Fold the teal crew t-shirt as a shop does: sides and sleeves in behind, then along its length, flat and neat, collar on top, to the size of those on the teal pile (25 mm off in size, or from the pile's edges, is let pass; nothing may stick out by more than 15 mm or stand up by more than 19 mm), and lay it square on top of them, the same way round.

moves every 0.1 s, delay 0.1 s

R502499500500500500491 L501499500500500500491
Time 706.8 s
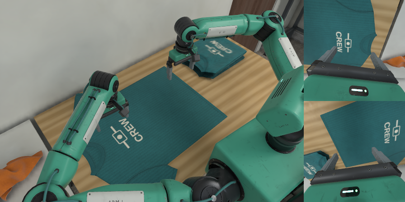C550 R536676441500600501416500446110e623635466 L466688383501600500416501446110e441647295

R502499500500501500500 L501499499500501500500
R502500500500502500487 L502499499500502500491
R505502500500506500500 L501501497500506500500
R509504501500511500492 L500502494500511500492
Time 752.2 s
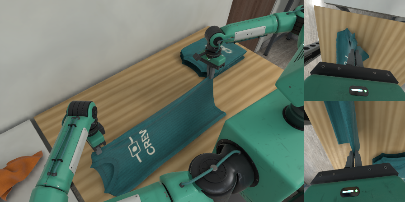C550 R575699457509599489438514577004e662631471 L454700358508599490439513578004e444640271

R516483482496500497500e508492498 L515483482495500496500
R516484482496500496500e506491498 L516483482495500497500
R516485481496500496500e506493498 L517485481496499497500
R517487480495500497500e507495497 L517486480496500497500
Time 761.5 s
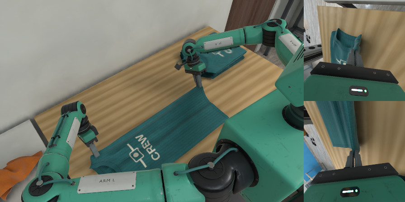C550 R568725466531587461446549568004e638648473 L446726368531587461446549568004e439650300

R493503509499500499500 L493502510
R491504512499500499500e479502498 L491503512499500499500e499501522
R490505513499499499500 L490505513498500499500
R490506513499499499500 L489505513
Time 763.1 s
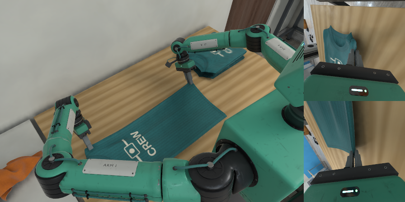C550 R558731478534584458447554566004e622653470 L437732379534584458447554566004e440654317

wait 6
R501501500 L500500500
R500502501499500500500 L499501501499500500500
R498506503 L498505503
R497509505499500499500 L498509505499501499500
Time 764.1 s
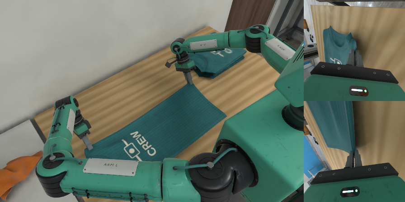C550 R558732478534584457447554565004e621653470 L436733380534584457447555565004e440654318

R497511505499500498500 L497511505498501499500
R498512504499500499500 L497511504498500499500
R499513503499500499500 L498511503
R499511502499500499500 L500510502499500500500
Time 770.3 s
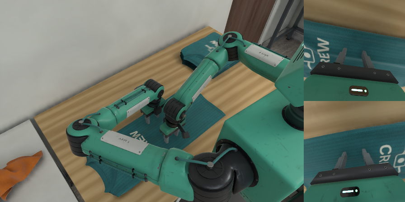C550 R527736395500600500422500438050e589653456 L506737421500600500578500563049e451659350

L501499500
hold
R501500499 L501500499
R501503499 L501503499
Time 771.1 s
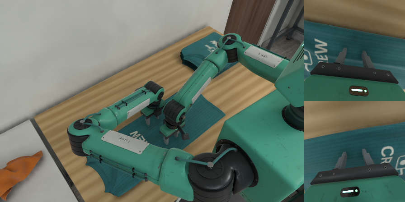C550 R527740395500600500422500438050e589655456 L506741421500600500578500563049e451660350

R501505500 L501505499
R502504499 L501504499
R502503499 L501503499
R501502499 L501502500
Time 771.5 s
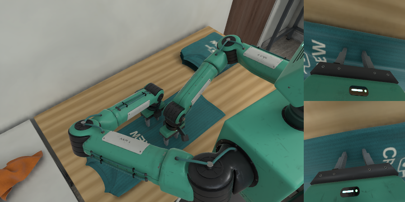C550 R527742395500600500422500438050e589657456 L506743421500600500578500563049e452662350

R501502500 L501502500
R501502500 L501503499
R501502500
hold
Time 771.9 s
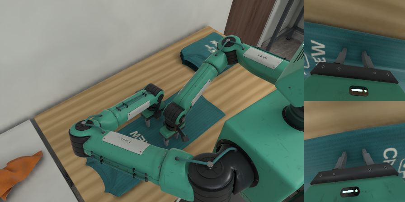C550 R527743395500600500422500438049e589657456 L506744421500600500578500563049e452662350

R501502500
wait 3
R501502500500500500491 L501503499500501500493
hold
L500502499
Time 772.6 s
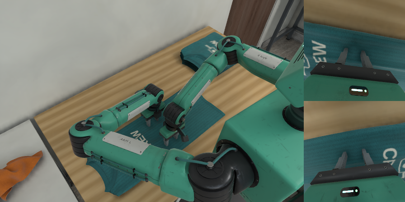C550 R527743395500600500422500438041e589657456 L506744421500600501578499562043e452662350

R501502500500500500503
R501502500500500500496 L500502499499500501494
hold
L501503499
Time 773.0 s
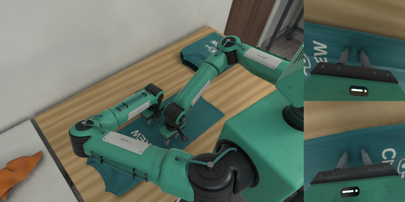C550 R527743395500600500422500438038e589657455 L506744421500600500578500562037e452662350

L501503499500500500500
R502502500500500500493 L500502499500500500494
hold
hold
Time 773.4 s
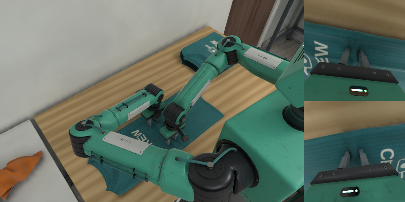C550 R527743395500600500422500437031e589657456 L506744422500600500578500562032e452662350

L501503499
R501503499500500500494 L501503499500500500494
L500502499
R501502500
hold
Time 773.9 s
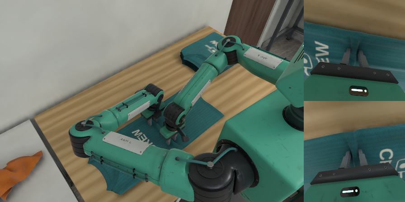C550 R527743395500600500422500437026e589657456 L506744422501600501578499562026e452662350

R501502500500500500493 L500503499499500501494
hold
L501502499
hold
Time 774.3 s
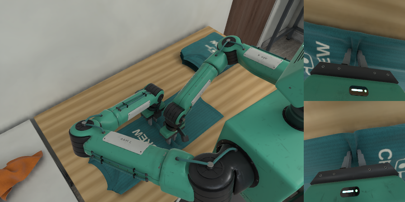C550 R527743395500600500422500437020e589657456 L506744422500600500578500562021e452662351

R501503500500500500495 L500503499500500500493
hold
R501502500
hold
R501502500500500500492 L501502499500500500492
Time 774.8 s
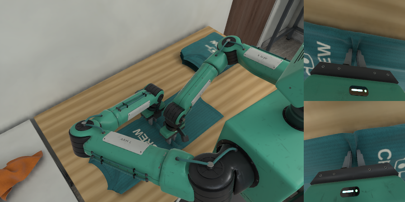C550 R527743395500600500422500437016e589657456 L506744422500600500578500562015e452662350

R502502500500500500492 L500502499500500500492
R502503500500501500495 L500503498499499501495
R502503500500501500495 L500503498499499501495
R502502500
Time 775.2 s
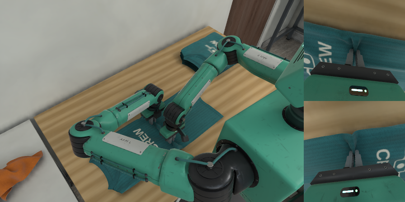C550 R527743395500600500422500438006e589657456 L506744422500600500578500563008e452662350

L501502499
hold
L501503499
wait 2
L500502499
R502500500 L500500499
R501495500 L500496498
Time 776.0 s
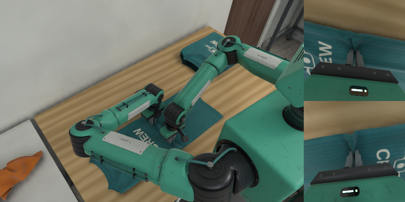C550 R527743395500600500422500438006e589657456 L506744422500600500578500563008e452662351

R501490500 L500490498
R501483499 L501482499
R501477498 L501477499
R500475499 L501474499500501500500
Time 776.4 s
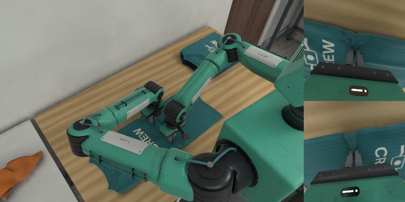C550 R527738395500600500422500438006e589655456 L506738421500600500578500563008e451660350

R500474499 L500474499
R500474500500500499500 L500474499
R501474499 L500473499
R501474499 L500474499
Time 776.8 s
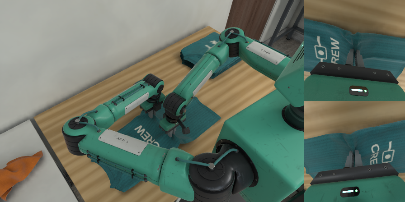C550 R526727395501600500422501438006e589649457 L505727421500600500578500562008e449655349

R500474499 L501474499e498485500
R500474499 L501474499
R500474499 L500474499
R501476498 L501475499
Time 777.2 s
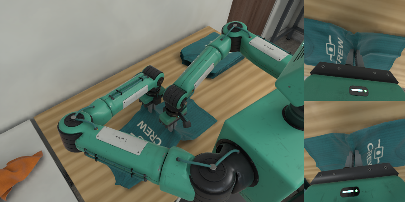C550 R526715395501600500422501438006e589642458 L505716420500600500578500562008e448649348

R501477499 L500476499
R501481499 L501481499
R501485499 L501485499
R501491499 L501491499
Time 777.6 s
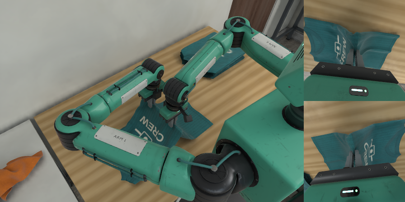C550 R526706394501600500422501438006e590637458 L504707420500600500578500562008e448644347

R501496500 L501495500
R501498500
hold
hold
hold
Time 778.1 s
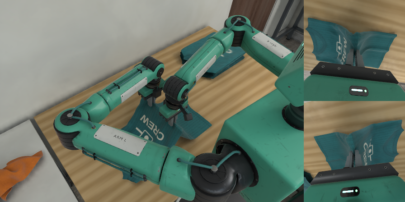C550 R526705394501600500422501438006e590635458 L504705420500600500578500562008e447643347

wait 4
R501498499 L501498500
R501497499 L501497500
R501495500 L501494499
R501492500 L501491499
R501488499 L501488499
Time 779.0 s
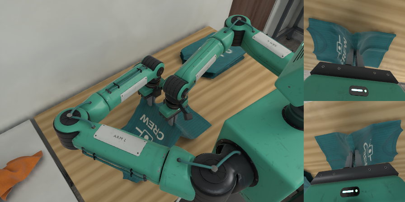C550 R525704394501600500422501438006e590635458 L504704420500600500578500562008e447643347

R501485499 L501485499
R501482499 L501482499
R500479499e501495500 L501479499e500488500
R499476498e501487499 L500476499e499486500
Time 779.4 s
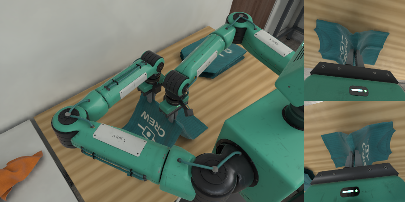C550 R525697394501600500422501438006e590632458 L504697420500600500578500562008e447640347

R500474498e501484499 L499473498
R499472498e501485499 L499472498
R499473498499499500500e501486498 L500473498
R499473497e501486498 L500473498
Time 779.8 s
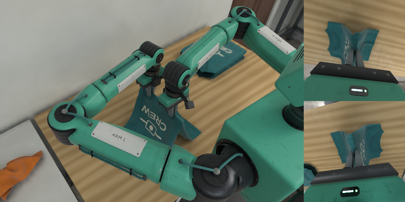C550 R524686393501600500422501438006e590625457 L503686419500600500578500562008e447634346

R499473498e500489498 L499472498
R498472498e499489497 L498472498
R498472498e499487496 L498472498
R497472498 L498471498
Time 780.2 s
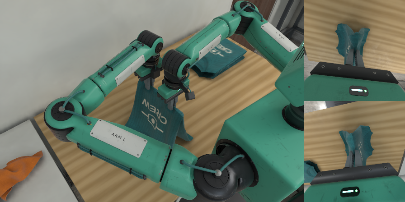C550 R523674393501600500422500437006e590619456 L502675419500600500578500562008e447628345

R496471498500500501500 L496471499
R495471499 L495471499
R494472500 L495472500
R493475500 L494474501
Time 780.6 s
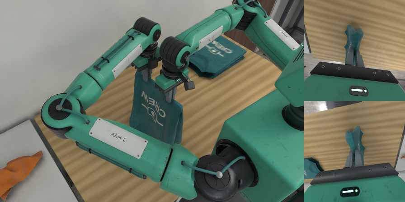C550 R521663392500600500422500437006e589613454 L500664418500600500578500562008e447623343

R491478502 L492478503
R490480505 L489480505
R486482510 L485482509e502492501
R482485514 L483484514e503492503
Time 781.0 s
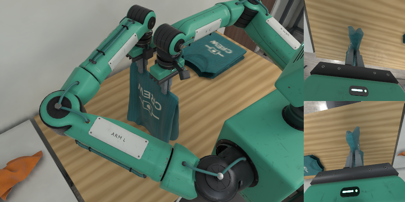C550 R516652394500600499422500437006e588609451 L494653420500600500578500562008e448619343

R481489516 L482489516e504489503
R482493516 L482493516e505487503
R483496516 L483495515501499500500e504493505
R484497515 L484496515e504498508
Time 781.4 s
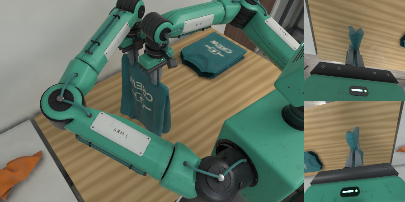C550 R507648401501600499422500437006e585608448 L486649427500600500578500562008e449614344

R486498514 L486498514e504500509
R488499513 L488498513
R491498510 L491498510
R494498508 L494498508
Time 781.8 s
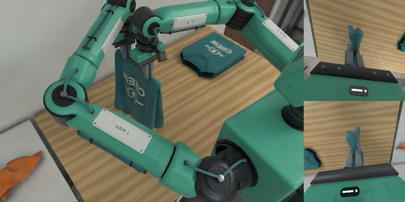C550 R500648407501600499422500437006e583608447 L479649434500600500578500563008e451614347

R496499505 L496498505
R498499503 L498499503
R499499502 L500499502
R501499501500500501500
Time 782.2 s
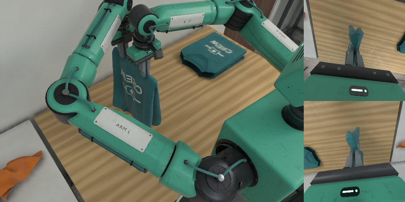C550 R498648409500600499422500437006e581609446 L477648436500600500578500563008e452614348

hold
hold
hold
hold
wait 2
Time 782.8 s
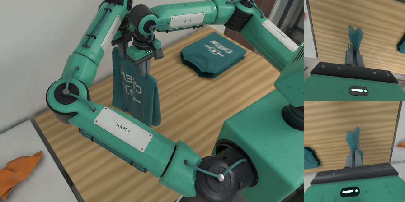C550 R498648410500600499422499437006e582609446 L477648436500600500578500563008e452614349

R502498499
R503498499
hold
hold
hold
